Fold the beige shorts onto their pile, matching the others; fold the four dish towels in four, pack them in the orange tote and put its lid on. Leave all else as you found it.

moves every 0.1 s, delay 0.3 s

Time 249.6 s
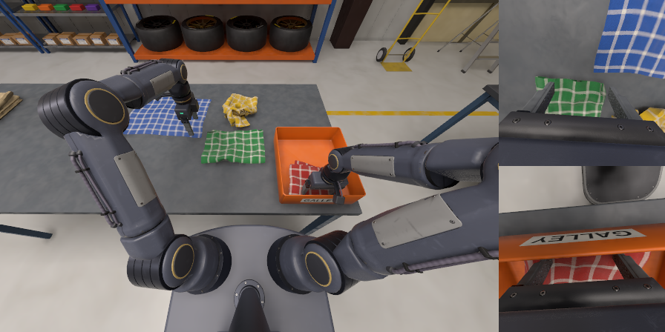C558 R565650312500600500400500500099e574530265 L439628381500600499501501600088e429547307 E500558

R500482499
R500479499
R499477500
R498474503
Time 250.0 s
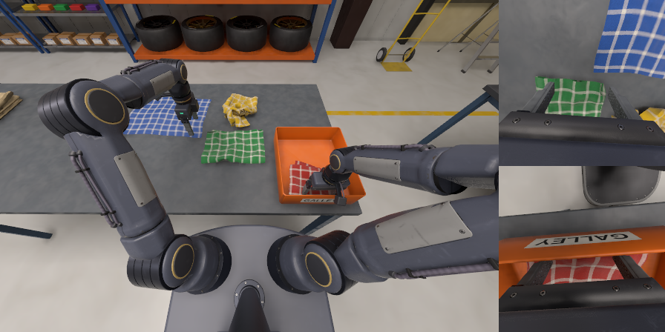C558 R565648311500600500400500500099e576529261 L439628381500600499501501600088e429547307 E500558

R496469507
R493465511
R490463515
R487470517
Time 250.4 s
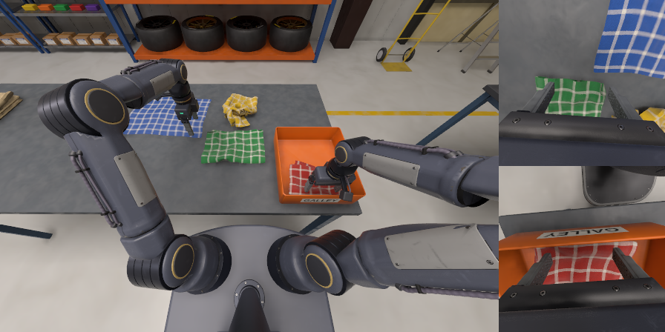C558 R565638312500600500400500500099e579530253 L439628381500600499501501600088e429547307 E500558

R485478517500500501489
R484489516
R483496514500500500500
R480499514
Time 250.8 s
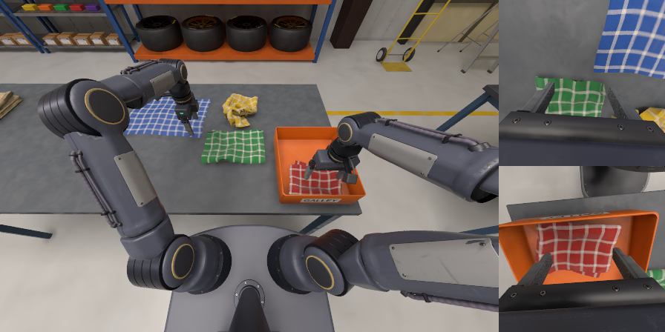C558 R561624318500600500400500500099e580531250 L439628381500600499501501600088e429547307 E500558

R477500513
R474500513
R471500513
R468500513
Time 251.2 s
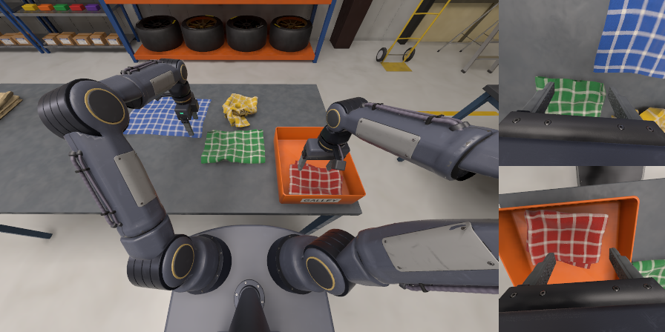C558 R554621325500600500400500500088e577529257 L439628381500600499501501600088e429547307 E500558

R466500513
R463500513e477499523
R460500513
R457501513
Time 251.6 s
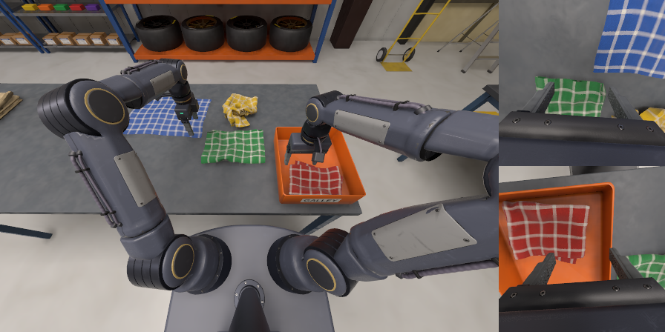C558 R543621330500600500400500500088e571529266 L439628381500600499501501600088e429547307 E500558

R456501512
R455501512
R456501511
R471501507
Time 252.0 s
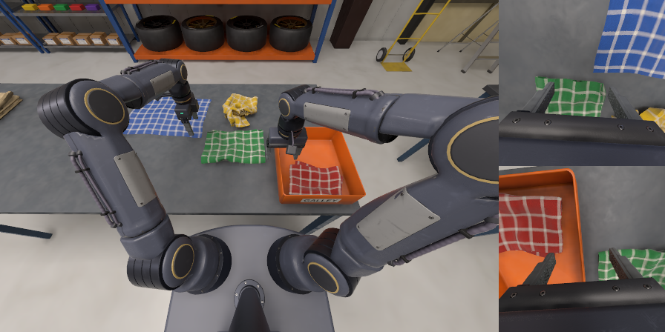C558 R526622336500600500400500500088e561529275 L439628381500600499501501600088e429547307 E500558

R490500502
hold
hold
R495503503502500500500 L507500505500507500500
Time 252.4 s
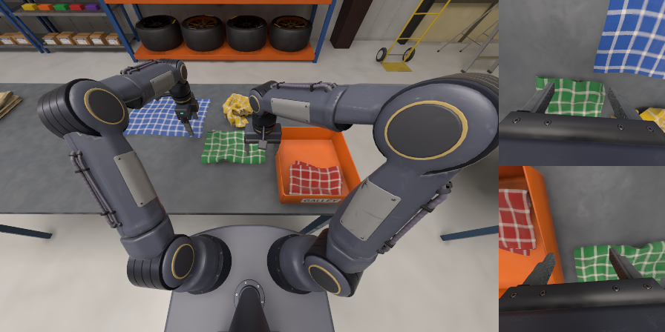C558 R510623341501600500400501500088e551530283 L439628381500600499501501600088e429547307 E500558

R490506507504500500500 L513501511500515500500
R487507509505500500500 L517501514500519500500
R488506509505500500500 L517501513501520500500
R488506508505500500500 L517502511501520500500
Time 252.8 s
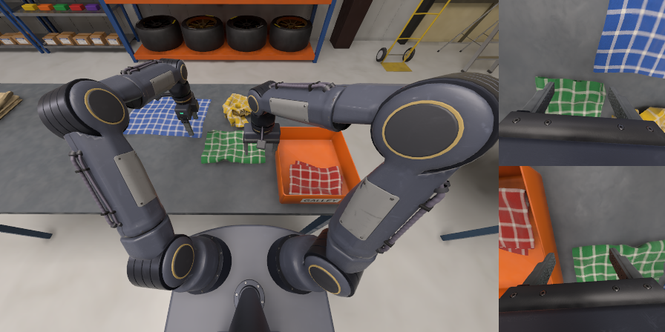C558 R509623341500600501400500500088e551530284 L440628382500600499504501600088e429547308 E500558

R488507508505500501500 L516503510501519500500
R488507507505500501500 L517503510500519500500
R489507507505500500500 L516503509500518500500
R489507507505500500500 L517504507500519500500
